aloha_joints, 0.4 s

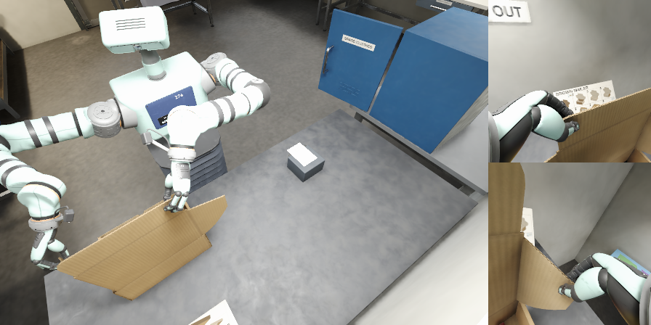R joints 72 109 -64 118 93 -88 136, 452 -476 290, 31 13 -94, 38 -92 0, 0, tips 14 34 104, 17 43 105, 2 45 104. L joints 104 23 -58 78 85 -76 118, 529 -177 406, 0 -67 -75, -100 0 1, 0, tips 13 -36 102, 17 -46 104, 4 -46 104. Torso joints 295. Base. Camera 884 -138 925, -54 28 -79, 54 84 -7
[1.806, 0.401, -1.020, 1.368, 1.492, -1.320, 2.064, 0.00, 0.013, -0.036, 0.102, 0.017, -0.046, 0.104, 0.004, -0.046, 0.104, 1.257, 1.896, -1.110, 2.065, 1.620, -1.544, 2.369, 0.00, 0.014, 0.034, 0.104, 0.017, 0.043, 0.105, 0.002, 0.045, 0.104, 0.295, 0.000, 0.000, 0.000]

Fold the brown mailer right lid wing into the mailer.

[1.821, 0.350, -1.019, 1.280, 1.487, -1.299, 2.020, 0.00, 0.018, -0.058, 0.091, 0.017, -0.028, 0.095, 0.004, -0.039, 0.100, 1.249, 1.883, -1.112, 2.009, 1.612, -1.517, 2.320, 0.00, 0.022, 0.063, 0.089, 0.016, 0.024, 0.095, 0.004, 0.034, 0.098, 0.295, 0.000, 0.000, 0.000]
